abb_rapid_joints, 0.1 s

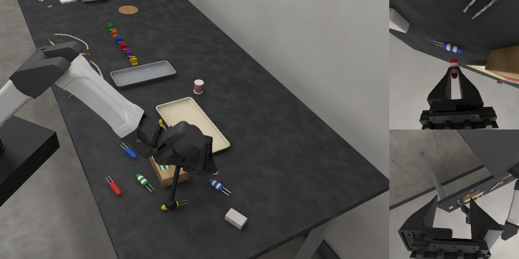R joints 30 -19 141 21 60 9, 251 -87 129, 21 69 -69, -57 66 49, 75. L joints -12 44 89 -3 128 55, 614 499 57, 46 72 -51, -87 27 -40, 17. Camera 750 -98 780, -22 69 -69, 92 38 8
T_ROB_R: MoveAbsJ [29.7,-18.9,141.2,20.6,60.2,9.0], vmax, fine, tool0;
T_ROB_R: g_MoveTo 75.0;
T_ROB_L: MoveAbsJ [-12.4,44.2,89.2,-3.3,127.5,55.1], vmax, fine, tool0;
T_ROB_L: g_MoveTo 16.8;

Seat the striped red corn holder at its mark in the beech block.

T_ROB_L: MoveAbsJ [-9.7,43.3,89.2,-0.2,130.4,55.9], vmax, fine, tool0;
T_ROB_L: g_MoveTo 12.9;
